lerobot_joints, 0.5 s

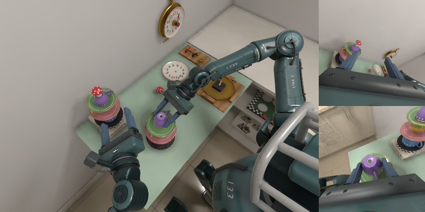R joints 131 40 -123 114 -32 28 -38, 428 -6 991, 13 77 -63, 98 -19 -2, 56. L joints 120 69 -91 133 -126 43 92, 472 146 1142, 86 -49 -16, -35 -79 50, 78. Torso joints 265. Base. Camera 229 232 1608, 34 -38 -86, -73 -68 1
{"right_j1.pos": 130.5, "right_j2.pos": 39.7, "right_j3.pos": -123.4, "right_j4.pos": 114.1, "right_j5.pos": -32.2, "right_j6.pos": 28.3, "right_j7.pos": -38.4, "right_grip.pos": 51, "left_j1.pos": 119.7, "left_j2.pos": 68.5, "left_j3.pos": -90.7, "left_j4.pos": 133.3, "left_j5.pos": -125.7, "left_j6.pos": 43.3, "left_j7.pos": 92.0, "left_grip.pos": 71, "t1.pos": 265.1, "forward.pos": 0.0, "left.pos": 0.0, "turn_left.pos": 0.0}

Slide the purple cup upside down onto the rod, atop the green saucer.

{"right_j1.pos": 130.4, "right_j2.pos": 39.8, "right_j3.pos": -123.7, "right_j4.pos": 114.4, "right_j5.pos": -32.4, "right_j6.pos": 27.9, "right_j7.pos": -38.5, "right_grip.pos": 42, "left_j1.pos": 119.8, "left_j2.pos": 68.5, "left_j3.pos": -90.7, "left_j4.pos": 133.2, "left_j5.pos": -125.5, "left_j6.pos": 43.3, "left_j7.pos": 91.9, "left_grip.pos": 71, "t1.pos": 264.3, "forward.pos": 0.1, "left.pos": -0.1, "turn_left.pos": 0.0}
